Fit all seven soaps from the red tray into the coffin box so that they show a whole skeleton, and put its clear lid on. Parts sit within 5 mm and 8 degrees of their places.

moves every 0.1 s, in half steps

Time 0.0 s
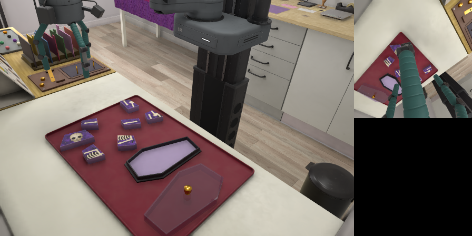C537 R430586431500600500431500572128e463489474

R500500500500500500460
R499504498500498500460
R498510492500498500460
R495530478500492500460
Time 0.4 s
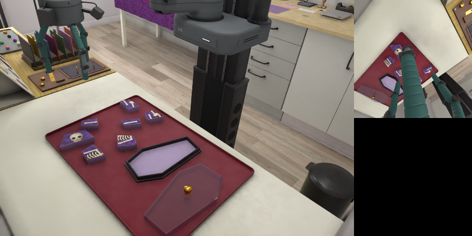C537 R430588430500600500430500571111e463489473

R489556460500484500460
R485580444500478500462
R482594435498476501500
R482600439498476501500
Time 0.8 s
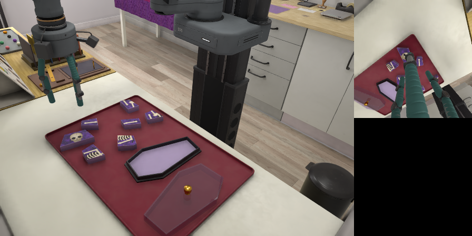C537 R427606418500600500419500559075e458501461

R485602449498480501500
R490596465498486501500
R495584482
R497560495
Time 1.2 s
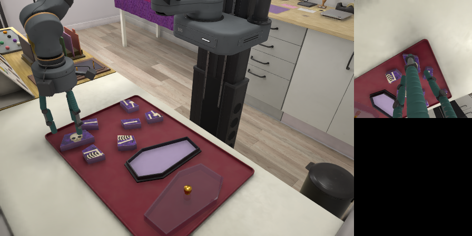C537 R425625412501600501415500552069e453517451

R498534501
R500514500
R500504500498500501500
hold
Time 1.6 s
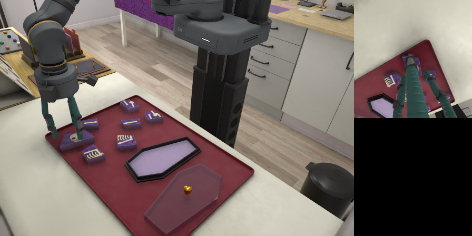C537 R425628412500600500415500552069e452519451

hold
R500500500
R500510500500498500500
R500520500
R500524500
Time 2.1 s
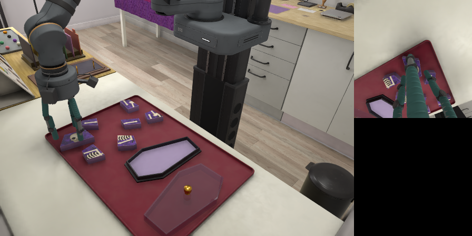C537 R425630412500600500414500551069e452520450

R499522498
R499516498
R502508499500500500481
R500504500
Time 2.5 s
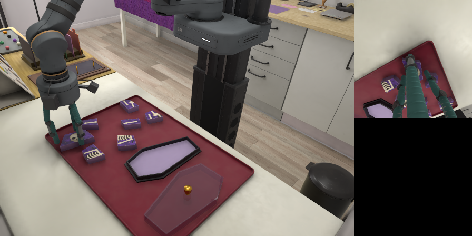C537 R425634412500600500414500551068e452523449

R500502500
R500502500
hold
hold
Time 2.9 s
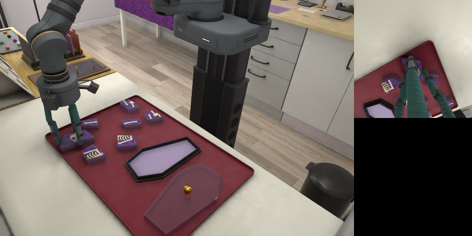C537 R425634412500600500414500551057e452523449

hold
R500500500500500500490
hold
hold
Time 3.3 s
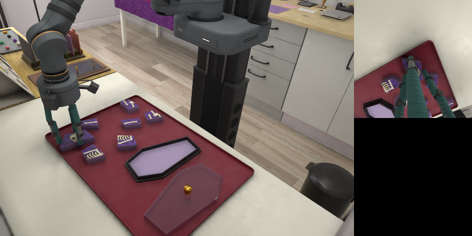C537 R425634412500600500414500551057e452523449

R502494499
R505484497500494500500
R522468490500480500500
R542454481500464500500
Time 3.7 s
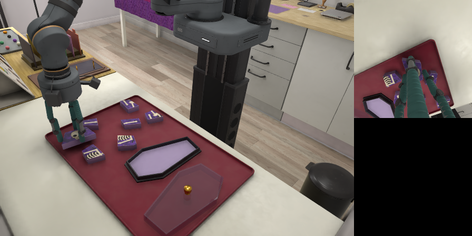C537 R428629410500600499409500542057e453520449

R569450468500444500500
R589456458500428500500
R597474453502418499500
R599490452502416499500
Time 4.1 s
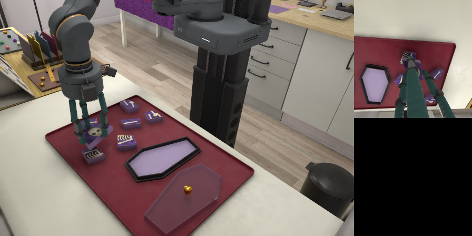C537 R447622401500600500401500489057e465512446

R597500453500416500500
R598504455500416500500
R600512454500416500500
R597522453500418500500
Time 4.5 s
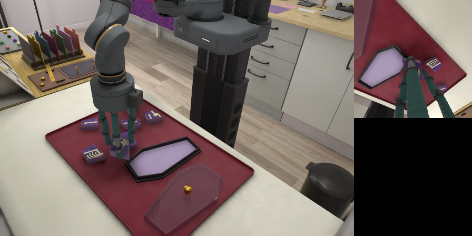C537 R469623391500600500427500432057e478513438

R588526456500426500500
R572526465500438500500
R547518478499458498500
R524510489499478498500
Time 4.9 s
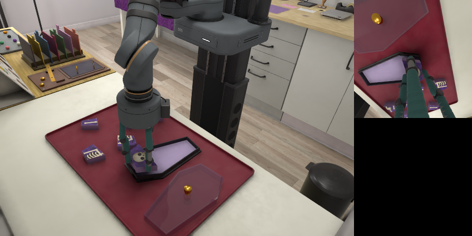C537 R482628385500600500459500409057e488518431

R507502496
hold
R500498500500500500500
hold
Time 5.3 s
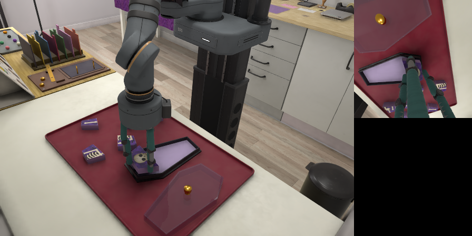C537 R483628385500600500461500408057e488518431

R500500500
R501504502
R502508503
R502510503500498500500
